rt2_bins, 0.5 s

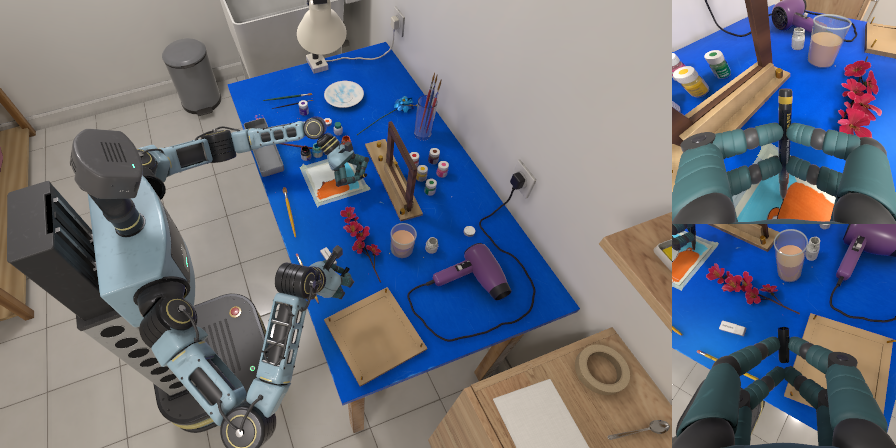R 469 -229 148, 51 25 -82, 43 -90 -1, 6, tips 19 -11 131, 19 11 131, -19 6 130, -19 -6 130. L 677 106 55, 38 -72 -58, -89 -46 0, 2, tips 19 10 107, 19 -9 107, -19 -9 107, -19 9 107. Base. Camera 304 -738 1185, 18 53 -83, 93 -38 -5

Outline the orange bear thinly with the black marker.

0 128 128 128 128 128 128 255 128 128 128 128 128 128 128 128 128 128 128 128 126 118 128 128 128 128 255 128 128 128 128 128 128 128 128 128 128 128 128 128 128 128
